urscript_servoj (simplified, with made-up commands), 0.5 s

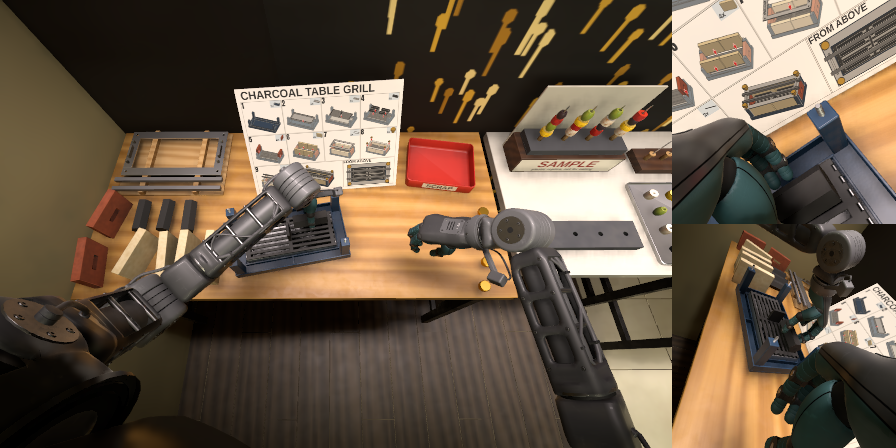R joints 47 20 -57 79 79 -72 -59, 515 3 163, 2 2 -100, -17 99 1, 20, tips 15 29 124, 24 65 125, 6 64 125, -10 40 66. L joints 2 21 -10 102 6 -91 59, 460 299 67, -22 -24 -94, -64 -69 33, 46, tips 15 -16 125, 24 -77 126, 6 -77 126, -10 -41 63. Torso joints 724. Base. Head 35 66. Camera 208 34 825, 33 23 -91, 58 -81 0
right: servoj([0.8131, 0.3469, -0.9968, 1.3741, 1.3715, -1.2512, -1.0251])
right: rq_move(201)
right: set_thumb([0.015, 0.029, 0.124])
right: set_index([0.024, 0.065, 0.125])
right: set_middle([0.006, 0.064, 0.125])
right: set_ring([-0.010, 0.040, 0.066])
left: servoj([0.0373, 0.3629, -0.1780, 1.7839, 0.1034, -1.5868, 1.0379])
left: rq_move(134)
left: set_thumb([0.015, -0.016, 0.125])
left: set_index([0.024, -0.077, 0.126])
left: set_middle([0.006, -0.077, 0.126])
left: set_ring([-0.010, -0.041, 0.063])
set_torso([0.724])
set_base([0.000, 0.000, 0.0000])
set_head([0.6188, 1.1542])

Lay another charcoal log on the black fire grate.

right: rq_move(202)
right: set_thumb([0.016, 0.029, 0.125])
right: set_middle([0.005, 0.064, 0.125])
left: servoj([0.0310, 0.3827, -0.1640, 1.8269, 0.1280, -1.6151, 1.0097])
left: rq_move(135)
left: set_index([0.024, -0.076, 0.126])
left: set_ring([-0.010, -0.041, 0.066])
set_base([0.000, 0.000, 0.0004])
